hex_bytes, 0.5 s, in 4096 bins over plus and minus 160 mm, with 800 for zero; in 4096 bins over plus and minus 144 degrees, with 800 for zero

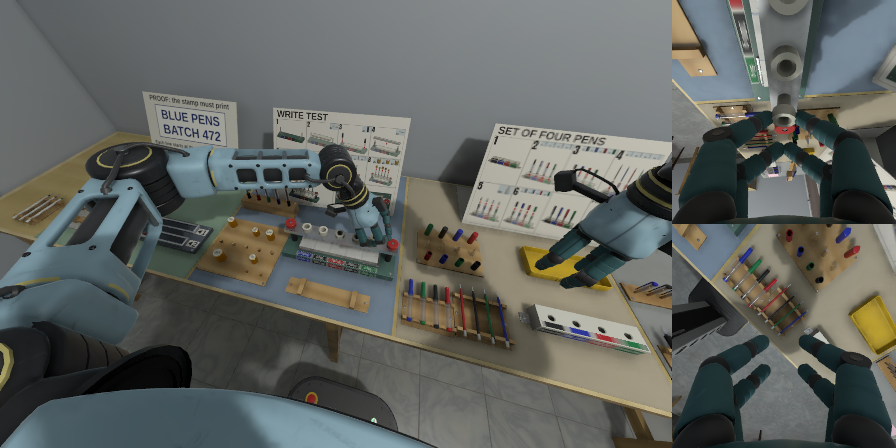R 356 309 177, 0 100 0, 82 0 57, 30, tips 19 -23 131, 19 23 131, -19 24 131, -19 -23 131. L 110 439 330, 50 86 -6, 26 -9 96, 19, tips 19 18 131, 19 -18 131, -19 -6 127, -19 7 127. Base. Head 15 50. Camera 567, 0 77 64, 100 0 0

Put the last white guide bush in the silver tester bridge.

800800800800800800BAD80080080080080080080080080080080080084681F8848207FF7EEF59800800800800800800800800800800800800800800800800800
